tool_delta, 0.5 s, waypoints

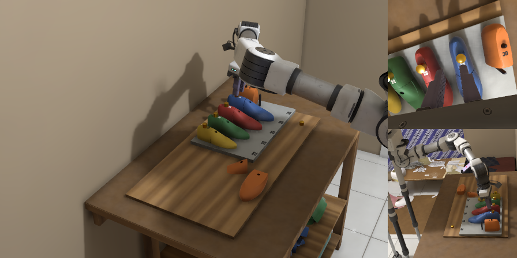R 123 804 1508, -13 99 9, 60 0 80, 24. Base. Camera 928, -2 54 84, 100 4 0

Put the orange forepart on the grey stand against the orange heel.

R401386497492493567546 B500500500
